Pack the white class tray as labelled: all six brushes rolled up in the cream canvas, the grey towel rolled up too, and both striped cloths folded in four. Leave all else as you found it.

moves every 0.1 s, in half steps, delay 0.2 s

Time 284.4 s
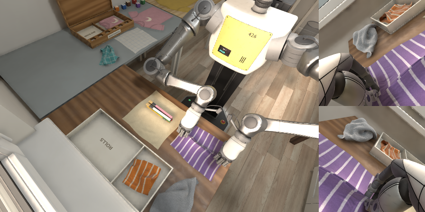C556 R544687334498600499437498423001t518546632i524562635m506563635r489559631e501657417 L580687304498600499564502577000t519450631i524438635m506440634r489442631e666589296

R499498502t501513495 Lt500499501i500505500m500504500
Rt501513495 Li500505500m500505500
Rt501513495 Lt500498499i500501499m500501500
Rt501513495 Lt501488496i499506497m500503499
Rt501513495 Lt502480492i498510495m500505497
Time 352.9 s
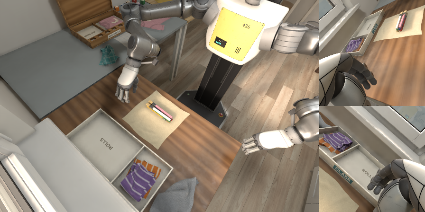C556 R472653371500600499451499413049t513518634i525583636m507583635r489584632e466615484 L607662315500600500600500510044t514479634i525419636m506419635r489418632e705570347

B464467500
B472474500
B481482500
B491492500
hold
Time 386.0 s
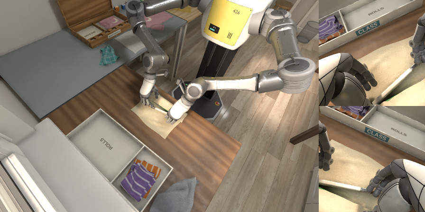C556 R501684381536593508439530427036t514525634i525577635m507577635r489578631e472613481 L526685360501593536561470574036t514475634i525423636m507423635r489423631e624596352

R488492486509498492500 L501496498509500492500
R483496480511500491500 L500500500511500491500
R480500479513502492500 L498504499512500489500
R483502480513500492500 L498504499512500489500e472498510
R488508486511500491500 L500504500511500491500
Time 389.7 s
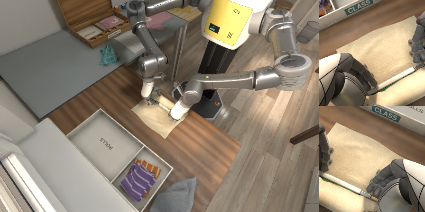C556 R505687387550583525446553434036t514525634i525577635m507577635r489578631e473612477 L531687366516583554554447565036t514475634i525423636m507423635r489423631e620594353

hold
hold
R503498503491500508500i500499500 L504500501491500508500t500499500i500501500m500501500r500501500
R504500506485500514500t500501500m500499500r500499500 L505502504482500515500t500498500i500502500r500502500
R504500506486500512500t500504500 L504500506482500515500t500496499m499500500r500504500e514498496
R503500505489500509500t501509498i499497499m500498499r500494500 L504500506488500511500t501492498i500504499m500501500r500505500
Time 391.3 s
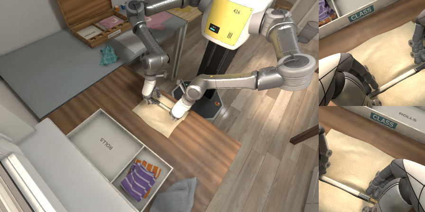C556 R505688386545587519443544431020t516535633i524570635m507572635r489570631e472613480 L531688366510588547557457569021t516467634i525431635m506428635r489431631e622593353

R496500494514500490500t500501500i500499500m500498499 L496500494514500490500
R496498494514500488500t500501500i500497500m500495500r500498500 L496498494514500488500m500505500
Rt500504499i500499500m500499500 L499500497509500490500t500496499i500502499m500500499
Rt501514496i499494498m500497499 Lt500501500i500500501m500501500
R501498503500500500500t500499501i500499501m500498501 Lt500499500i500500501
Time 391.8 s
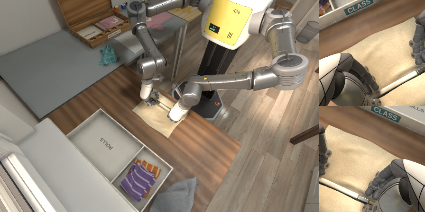C556 R504688385552581528447556436016t516535634i525567635m506568635r489567631e475612474 L530688365517580557553444564015t516465634i525434635m506434635r489434631e617595354

Rt499500500i500499500m500499500 Lt500492498i499504499m500504500
R502498501t499492502i501503501m500501500 Lt500501501i500501500m500501500
Ri500501500m500499500 Lt500501500i500501500
Rm500499501 Lt499504502i501498501
Lt500502501
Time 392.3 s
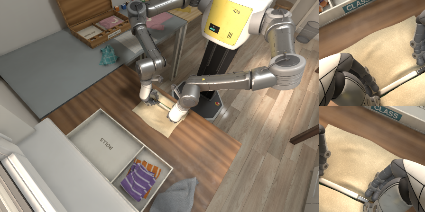C556 R504688385552580528448557436013t516538634i525566635m506567635r489567631e475612474 L530688365518580557552443563010t517462633i524436635m506435635r489434631e617595354

R501490503t500498500i500501500m500501500r500501500 L501490503t500503500i500497500m500498500r500499500
R503476503497500501500 L501476503497500503500t500502500
R504468501497500503500t500497500i500503500m500503499r500503500 L503468505494500504500t500502500i500497500m500498500r500498500e504480499
R506468502494500504500m500503500 L504468506494500504500t500502500m500498500r500498500e506476500
R505472504494500504500t499497500i500503500m500504500r500504500 L504472506494500504500t499503500i500497500m500497500r500497500
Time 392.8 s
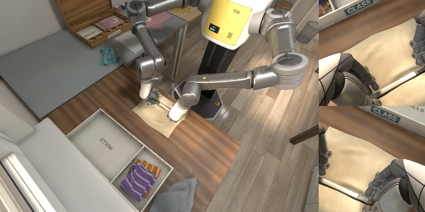C556 R504684385552581527447555436018t516533634i525568635m506567635r489568631e474610475 L530684365517582555553445564017t516466634i525433635m506433635r489432631e618592354

R503478503494500506500 L502476507494500506500t499503500i500497500m500497500r500497500
R505484504492500506500t499496500i500503500m500503500r500504500 L504484508494500506500
R508490507491500508500i500503500m500503500 L508490509491500508500t499504500i500496500m500496500r500496500
R510492509489500509500t499497500i500503500m500503500r500503500 L508492513489500509500t500503500i500498500m500497500r500497500
R515492513487500508500t499496500i500505500m500504500r500504500e492498518 L511492518488500511500t499505500i500495500m500495500r500495500
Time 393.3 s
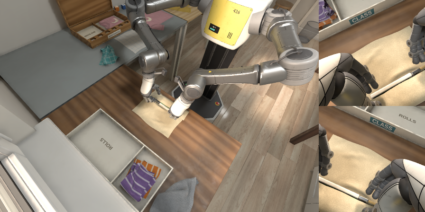C556 R505680385547586521444547432027t515529634i525572635m507573635r489574631e472608479 L530679366512586550556453568025t515470634i525428636m506429635r489428631e622587353

R517494518486500510500i500503500r500503500e491498520 L512492521487500513500t500502500i500498500m500498500r500498500
R519496521484502512500t499495500i500505500m500505500r500505500 L513494523487500515500t499504500i500496500m500496500r500496500
R522496522482502511500t500497500i500502500m500503500r500502500 L515496524487498515500t500502500i500499500m500498500r500498500
R522496524482500511500t499495500i500505500m500505500r500505500 L517498526484498516500t499505500i500496500m500496500r500495500e523516493
R522496522484500512500t500497500i500502500m500502500r500502500 L517498526484500516500t500502500i500498500m500498500r500498500
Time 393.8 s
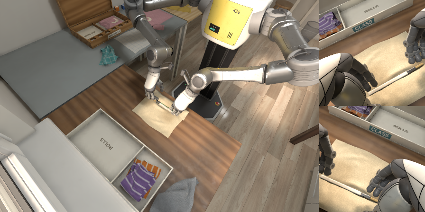C556 R509678389537592508439531427039t514523634i525578635m507579635r489579632e469608486 L533678371501592538560469573036t514475634i525423636m506423635r489422632e629588351

R522498524484500512500t499495500i500505500m500505500r500505500 L515496526487500515500t499505500i500495500m500496500r500496500
R520498521484500512500t500498500i500502500m500502500r500502500 L515498524487500515500t500502500i500498500m500498500r500499500
R519498519484500512500t499495500i500505500m500505500r500505500 L514498521487500515500t499504500i500496500m500496500r500496500
R519500519484500512500t500498500i500502500m500502500r500502500 L512500521487500513500t500502500i500499500m500498500r500498500
R517502518486500510500t499495500i500505500m500505500r500505500 L512502521487500513500t499504500i500496500m500496500r500496500
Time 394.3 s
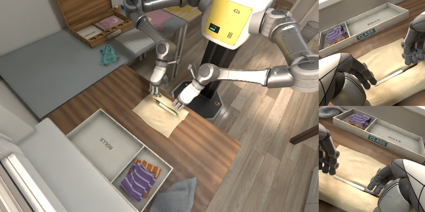C556 R514678394527596492437511423050t513518634i525584635m507584635r489585632e468614492 L536678377487596525563489577045t514480634i525418636m507418635r489418632e635594350

R515504518486500510500t500498500i500502500m500502500r500502500 L512504521487500513500t500502500i500498500m500499500r500498500
R516506516486500510500t499495500i500505500m500504500r500505500 L513506519486500512500t499504500i500495500m500496500r500496500
R518508516486500510500t500498500i500502500m500501500r500502500e503528509 L512508521486500512500t500502500i500498500m500498500r500498500e502532501
R517510518484500510500t499495500i500505500m500505500r500504500e505530510 L512510521487500513500t499505500i500496500m500495500r500496500
R517512518484500512500t500498500i500502500m500502500r500502500 L513512519487500513500t500502500i500499500m500498500r500498500
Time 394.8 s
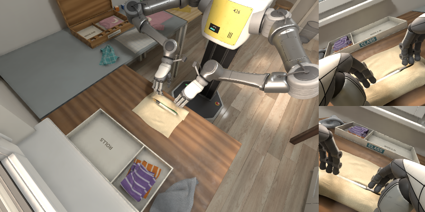C556 R517679398517596479436494423061t512512634i525590635m507589635r489590632e468622496 L539679381476596512563506577055t513485634i525413636m507413635r489413632e638603349

R518514516486500512500t499495500i500504500m500505500r500505500 L513514519486500512500t499504500i500496500m500496500r500496500
R517512514488500511500t500498500i500502500m500502500r500502500 L511514518488500511500t500502500i500498500m500498500r500498500
R515514513489498509500t499495500i500505500m500505500r500504500 L510514516489502509500t499505500i500495500m500495500r500495500
R511514512489498507500t500498500i500502500m500502500r500502500 L510514514491500510500t500502500i500497500m500498500r500498500
R509514511490500505500t499495500i500505500m500505500r500505500 L508514513491500508500t499505500i500495500m500495500r500495500
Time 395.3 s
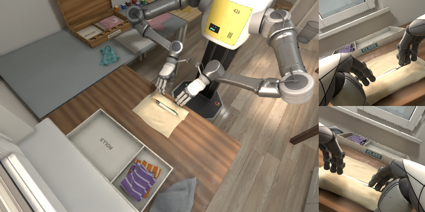C556 R521682401507594466438478425071t512507634i525595635m507595635r489595632e470632499 L541682385466594501562522575065t512489634i525409636m507408635r489408632e638614350

R508514509492500504500t500498500i500502500m500502500r500503500 L505514510494500506500t500503500i500497500m500497500r500497500
R506512506496500505500t499495500i500505500m500505500r500505500 L504512508496500505500t499506500i500495500m500495500r500495500
R505510504497500503500t499493499i500507500m500507500r500507500 L503510505t499507499i500493500m500493500r500493500e495508503
R504510501t498490499i500510500m500510500r500509500 L503510503t499510499i500490500m500490500r500490500
R501510503t499491500i500506501m500509500r500509500 L502510501t498510499m500489500r500489500
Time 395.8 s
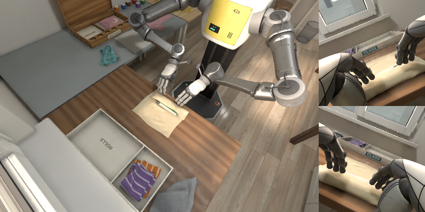C556 R523686403503592461439470426085t510501634i525602635m507602635r488603632e472638501 L542686387461592496561529574080t511497634i525401636m507401635r489401632e638620351

R499508502 L502510501t499509500i499495500m500492500r500492500
R500508500i500502500 L502508501i500495500
R502508501e501498496 L501508503
R501506503 L499506502i500498500
hold
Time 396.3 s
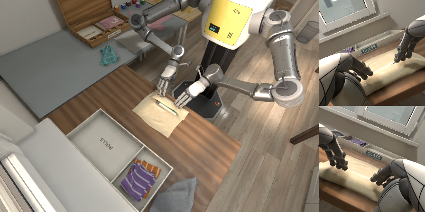C556 R523689403503592460439470426102t509492634i525610636m507611635r488611632e473639501 L542689387461592496561529574103t509509633i525389635m507390635r488389632e638622352

hold
R502498501
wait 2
R497490497503500497500 L497490495501500498500
R492482491506500496500 L493482489504500495500
R489482488506500496500 L490482486506500494500
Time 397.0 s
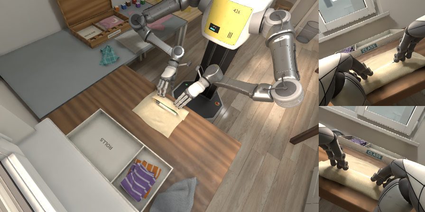C556 R522689402504592461439472426103t509492634i525611635m507611635r488611632e472638501 L542689387461592496561529574102t509509633i525390636m507390635r488389632e638621352

R488488486506500496500 L488486486506500494500t500499500
R485492481506500496500r500500499 L485490482506500496500t500497501m500501500e493472496
R482496477508500494500t500501500m500499500 L480496477508500496500t500492502i500501500m500502500r500502499
R477500474508500494500t500503501r500499500 L478500472506500496500t500499500i500500499
R476500471506500496500t500508502i500498501m500498500e497478484 L478500472506500496500t499500500i500498499m499500500r500502500
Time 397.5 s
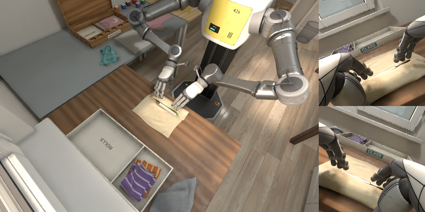C556 R518687398509594467438480424102t509492634i525611635m507610635r488611631e471633499 L537686382466594502562521575098t509505634i525391636m507391635r488390632e637614350

R479502474506500496500t500501500i500499500m500499500r500499500e497478482 L482502477506500496500t499497500i500498499m500501500r500501500
R483500480506500496500t500501500i500501500r500498500 L485502482506500496500t500500499i500496499m500503500r500502500
R489502488506500494500t499504500i500499500m500498500 L491502489506500496500t500499499i500497498
R494502494506500494500t500500499i500498500r500498500 L494502492506500494500t500500499m500503500r500503500
R497504497506500494500t499499500i500499500m500499500 L497504497508500494500i500501499r500502500
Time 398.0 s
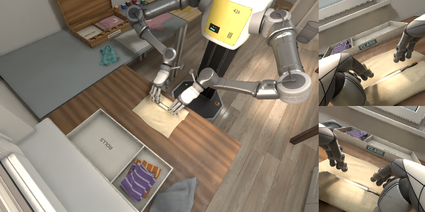C556 R513688391514595473437488423096t510497635i525610636m507609635r488609631e470628495 L533688376471595508563513576094t510503634i524393636m507394635r488393631e635611350

R497506497506500494500t499503500i500497500m500498500r500497500 L497506497508500494500t500498500i500504500m500503500r500503500
R497508497508502496500t500501500i500498500m500498500 L497506495506500494500t500496501i500503501m500501500
R499506497506500496500t499499500i499500500m500499500r500497500 L499506497506500496500t500499500i500501500m500501500r500502500
R501504498503500497500t499503500i500498500m500498500 L500504500503500497500t500498500i500503500m500502500r500502500
R500502500503500499500t500500499i500498500m500497500 L500502500503500497500t500498500i500501500m500501500
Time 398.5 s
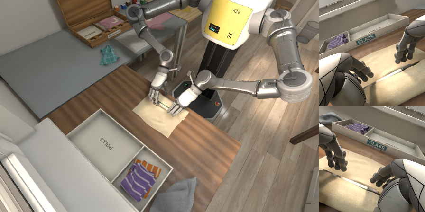C556 R512690390519596479436496423092t510498635i525606636m507606635r488605631e470626494 L532690375476596515564504577088t510500634i524396636m507396635r489397631e634609350

Ri500497500r500499500 Lt500501500m500501500
Rt499495499i500501500m500499500 L502500501t500501500
Rt500503500i500498500m500498500 Lt500496500i500503500m500502500e496498501
Rt500501500i500500499m500499500r500498500 Lt500500499i501500500m500501500r500502500
Rt501503500i500497500m500498500 Lt500498500i501502500m500503500
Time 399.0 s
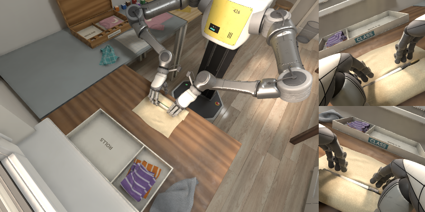C556 R512690390520596481436497423090t510497634i525604636m507603635r488604631e470626493 L532690375478596516564502577085t510499634i524398636m506398635r489398631e633608350

Rt500502500i500499500m500498500 Lt500499500i500500499m500501500
R500498500t500500499m500499500 Lt500493501i500503500m500502500
Rt500501500 Lt500499500i500501500
Rt500505500i500497500m500499500 Lt500501500i500501500
Rt500503500i500498500m500498500r500498500 L500498500t500501500i500503500m500502500r500502500
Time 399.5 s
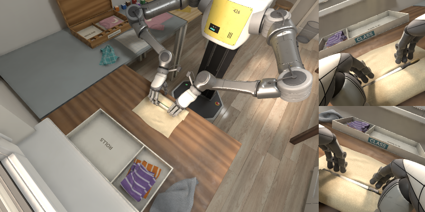C556 R512690390520596481436497423085t510500634i525602636m507601635r489602631e470626493 L532690375477596516564502577078t511494634i525400636m506401635r489400631e633608350

Rt500503500i500499500m500499500 Lt500498500i500501500m500501500
Rt500507500i500497500m500497500r500496500 Lt500501500m500501500
Rt500501500i500498500 L501498503497500501500t500498500i500503500m500503500r500503500
Rt500502500i500496500m500495500r500495500 Lt500498500i500504500m500505500r500506500
R502500501499500502500t500501500i500501500m500499500 Li500504500m500505500
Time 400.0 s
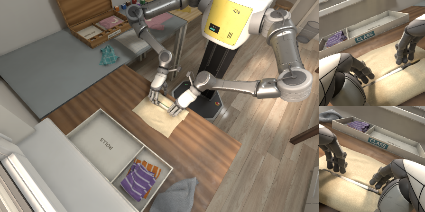C556 R512690390520596481436497423074t512508634i525598636m507598635r489598631e470626493 L531690375477596516564503577077t511495634i525402636m506403635r489402631e633608350

Rt500506500i500498500m500499500 L502500501499500502500t500497500i500504500
Rt500501500m500499500
R501498503t500502500i500499500m500498500 Lt500497500
R501498503498500499500t500497500i500498500 Lt500498500i500502500m500502500
Lt500501500i500500499m500501500
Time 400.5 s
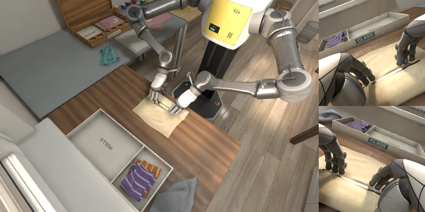C556 R512691390519596480436497423069t512510634i524595636m507595635r489595631e470626493 L532690375476596515564504577068t512491634i525408636m506408635r489407631e634609350

Lt500501500i500501500
Lt500500499i500499500m500499500
Rt500501500i500499500m500499500r500498500 Li500501501m500501500r500502500
R500498500t500504500 L500498500i500502500
R498498499t500499500i500501500r500499500 Lt500495500i500505500m500503500r500503500
